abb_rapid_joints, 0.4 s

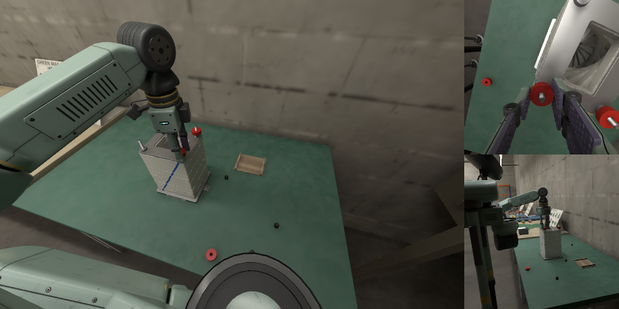R joints -104 109 63 115 61 105 -130, 510 253 250, 0 0 -100, 93 37 0, 30. Torso joints 599. Base. Camera 234 23 571, 67 20 -71, 28 -96 0
MoveAbsJ [-104.3,108.7,63.3,114.5,61.0,104.6,-130.1], vmax, fine, tool0;
g_MoveTo 29.6;
Set_torso [599.3];
Set_base [0.0,0.0,0.0];

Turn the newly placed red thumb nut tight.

MoveAbsJ [-103.9,107.7,62.8,114.4,61.5,105.7,-74.4], vmax, fine, tool0;
g_MoveTo 0.0;
Set_base [0.0,-0.2,0.0];
